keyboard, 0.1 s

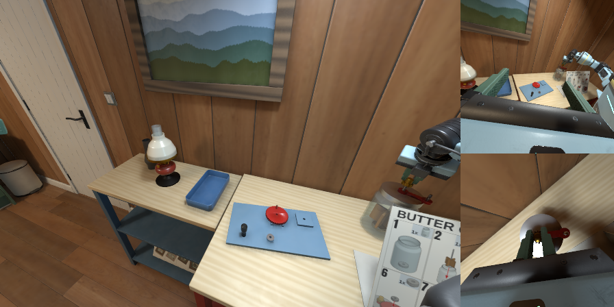R 596 357 449, 34 88 33, 68 2 -73, 17. L -283 86 175, 73 14 67, 68 -2 -73, 110. Base. Camera 1450, 0 51 86, 100 0 0

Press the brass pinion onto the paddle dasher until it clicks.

R> f3 x17
